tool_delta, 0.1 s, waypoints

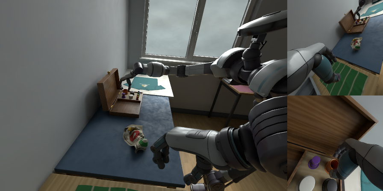R -144 541 1219, -1 100 0, -94 -1 33, 54, tips 21 20 153, 30 95 155, 6 95 155. L 110 320 230, -6 100 5, 77 8 -64, 50, tips 21 -23 153, 30 -93 154, 6 -93 154. Base. Camera 1401, 3 44 90, 100 -7 0

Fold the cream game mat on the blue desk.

R503496474501500500501t500500500i500501500m500501500 L500499499500500500499t500500500i500500500m500499499 B501499500
